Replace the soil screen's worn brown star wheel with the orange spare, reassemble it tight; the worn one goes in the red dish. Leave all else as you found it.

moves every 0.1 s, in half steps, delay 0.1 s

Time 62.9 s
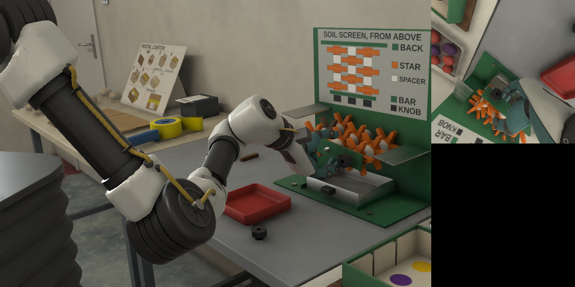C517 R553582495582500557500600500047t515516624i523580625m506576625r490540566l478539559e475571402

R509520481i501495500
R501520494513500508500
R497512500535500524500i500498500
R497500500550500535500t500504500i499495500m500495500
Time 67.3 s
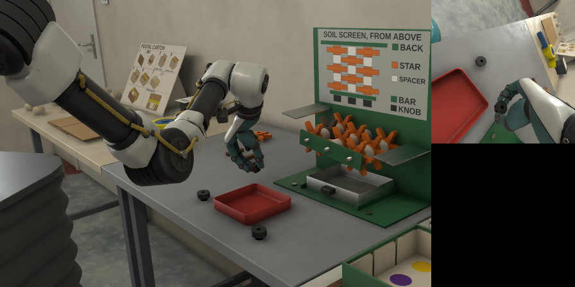C517 R511599529535594499434525571023t515526624i524564625m506565625r490542556l478542551e467562452

R470532537506522545500
R479534525503514532500
R488538514501508519500
R494532505
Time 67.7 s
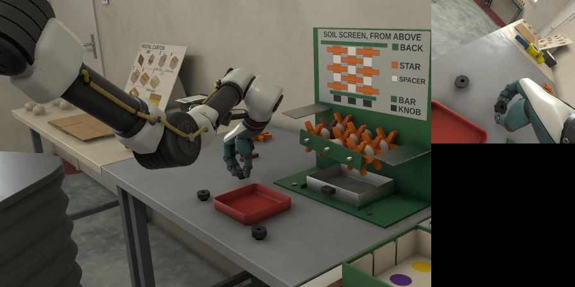C517 R504606537504600499442503581023t515526624i524564625m506565625r490542556l478542551e470557456

R496524501t502515496i498492498m500492497
R496510498502502499500t500505499i499497499m500497499
R497502500502504499500t500499500i500501500m500501500
Rt500497500i501503500m500504500
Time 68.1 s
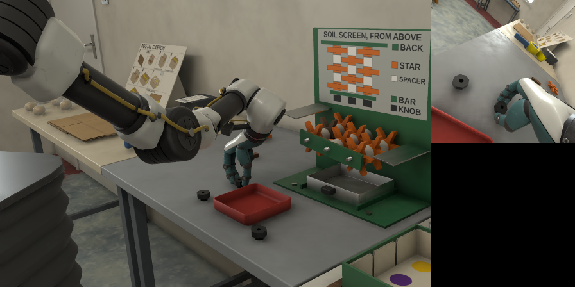C517 R503611538500600500443500582024t515526624i524564625m506565625r490542556l478542551e470556458

R498500497500502500500t500496500i500505500m500505500
Rt500493500i500509500m500509500r500500503l500498504
Rt500496500m500506500r500499504l500499503
Rr500500505l501498506
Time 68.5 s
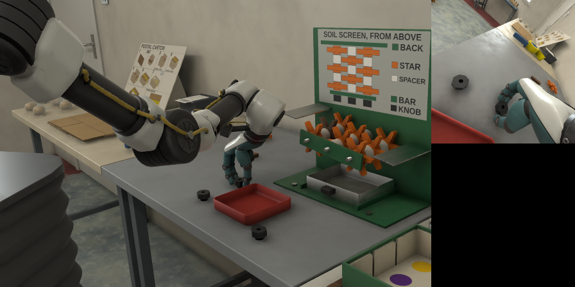C517 R503612537500600500445500583035t515521624i524570625m506571625r490542557l478541552e470557457

Ri499501500r500500504l501499504
Rr500500503l500500503
Rr500500502l500500502
R499494498r500500502
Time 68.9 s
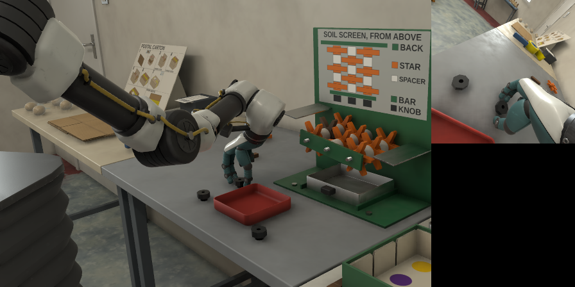C517 R503611537500600500445500583041t515519624i524574625m506574625r490542563l478539558e470557457

hold
Rr500499501l501500501
Rr500499501
hold
R498486497t500498500i500503500m501503500r500499501
R498468497
